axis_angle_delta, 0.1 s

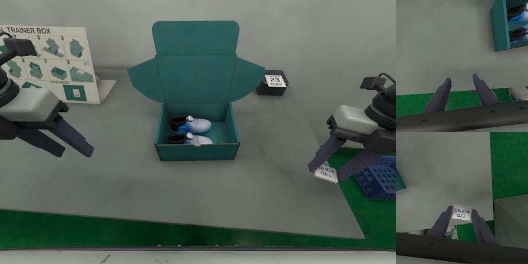R 312 -325 120, -13 5 -99, -38 -92 1, 51. L 334 291 177, 9 0 -100, 0 -100 0, 58. Base. Head 0 52. Camera 146 0 484, 62 0 -78, 0 -100 0

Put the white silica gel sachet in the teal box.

right position: 2.8 3.7 0.4; rotation: 0.03 -0.02 1.00 17.6; gripper: 5.0
left position: 0.0 0.0 0.0; rotation: -1.00 0.01 -0.04 0.1
base: 0.0 0.0 0.0
